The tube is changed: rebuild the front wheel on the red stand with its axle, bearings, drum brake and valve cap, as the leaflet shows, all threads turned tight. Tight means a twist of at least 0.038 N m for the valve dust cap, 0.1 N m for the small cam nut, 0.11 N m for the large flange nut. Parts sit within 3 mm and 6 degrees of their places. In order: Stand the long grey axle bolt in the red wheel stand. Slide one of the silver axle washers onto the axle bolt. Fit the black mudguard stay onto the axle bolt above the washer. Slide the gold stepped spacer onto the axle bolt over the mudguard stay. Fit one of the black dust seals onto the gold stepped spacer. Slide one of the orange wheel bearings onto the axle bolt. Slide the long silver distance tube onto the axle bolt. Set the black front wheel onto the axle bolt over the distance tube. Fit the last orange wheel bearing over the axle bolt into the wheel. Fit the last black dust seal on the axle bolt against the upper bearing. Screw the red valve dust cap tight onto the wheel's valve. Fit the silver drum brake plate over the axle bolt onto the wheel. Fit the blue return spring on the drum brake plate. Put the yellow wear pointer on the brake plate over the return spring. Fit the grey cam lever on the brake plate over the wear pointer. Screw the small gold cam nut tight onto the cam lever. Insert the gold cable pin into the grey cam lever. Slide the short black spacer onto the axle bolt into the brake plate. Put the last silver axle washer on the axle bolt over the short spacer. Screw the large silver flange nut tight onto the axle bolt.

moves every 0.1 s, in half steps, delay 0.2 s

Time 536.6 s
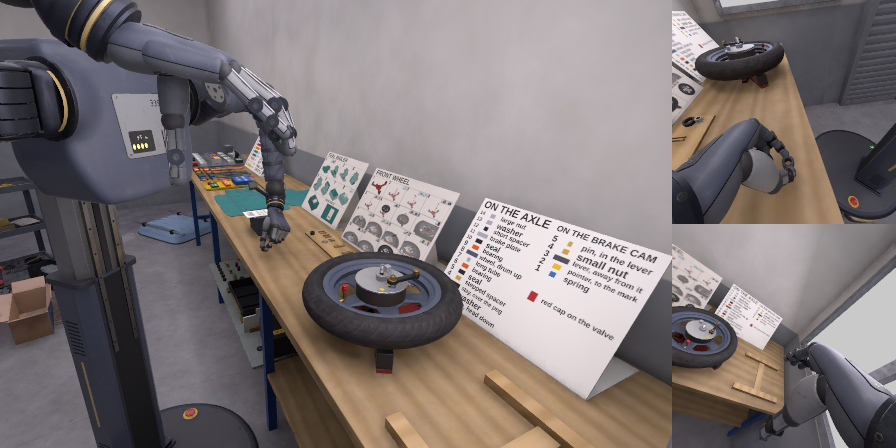C520 R474515346525597507593474527096t515489624i521603625m504605626r487605622l472603603e374502299 L449616524462587468436500577006t515467624i516437625m506456565r490459558l479459553e440500567

L590456416
L588456414
L588458414
L590458414
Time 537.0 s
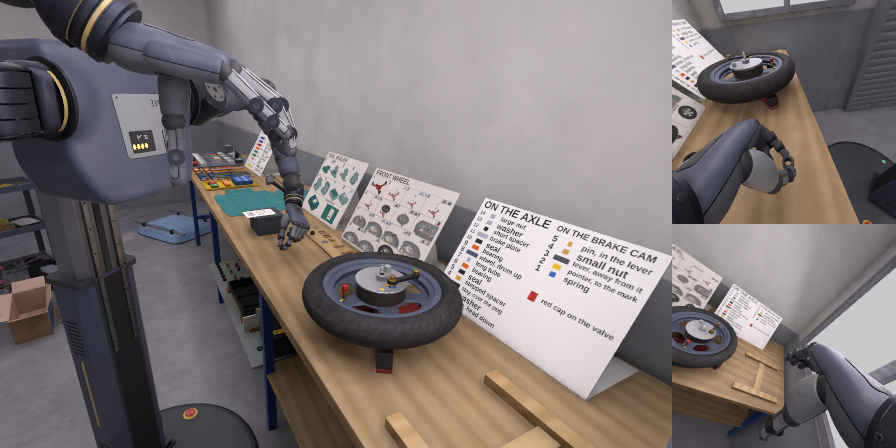C520 R474515346525597507593474527096t515489624i521603625m504605626r487605622l472603603e374502299 L466608508461587469437500577006t515467624i516437625m506456565r490459558l479459553e442500567

L590458414
L588456414
L588456416500500500500
L590458416e556548468
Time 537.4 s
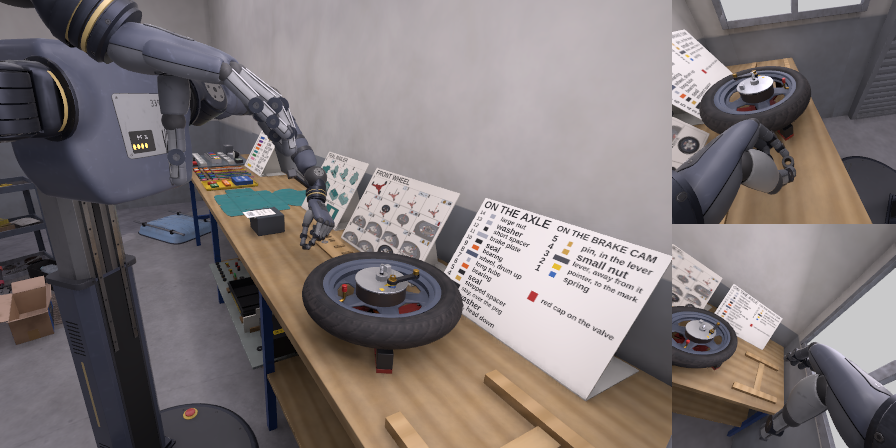C520 R474515346525597507593474527096t515489624i521603625m504605626r487605622l472603603e374502299 L486599489461587468437500577006t515467624i516437625m506456565r490459558l479459553e448509564

L590458414e566544458
L590456414
L586458416t501494498r500499499
L588456414t502494498
